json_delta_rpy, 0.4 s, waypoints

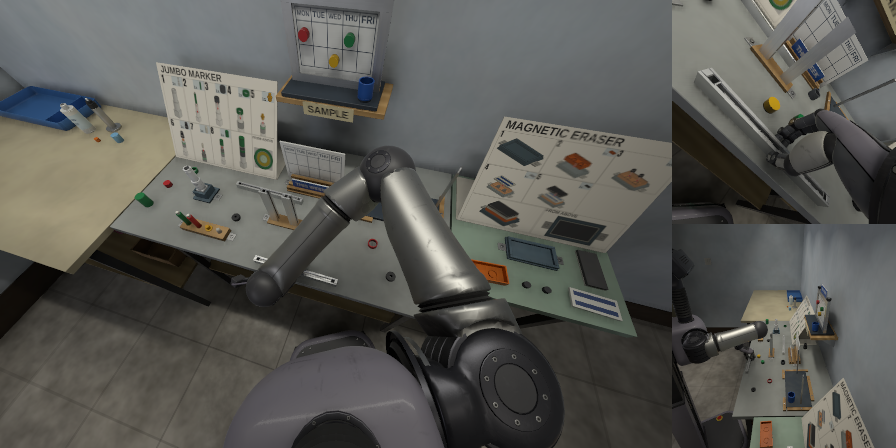R 346 54 818, 0 0 -100, 87 -49 0, 11, tips 13 28 104, 20 51 105, 6 52 105, -8 34 49. Base. Head -12 59. Camera 117 -14 1411, 50 -11 -86, -20 -98 0

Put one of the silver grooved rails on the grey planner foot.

{"arm": {"position": {"x": 3.9, "y": -5.9, "z": 25.0}, "grip": 0.00, "thumb": {"thumb_x": 1.6, "thumb_y": 13.5, "thumb_z": -4.7}, "index": {"index_x": -1.2, "index_y": -7.5, "index_z": -2.4}, "middle": {"middle_x": -0.5, "middle_y": -5.8, "middle_z": -2.5}, "ring": {"ring_x": 0.0, "ring_y": 1.0, "ring_z": -1.2}}, "base": {"forward": 0.3, "left": -0.1, "turn_left": 0.0}}
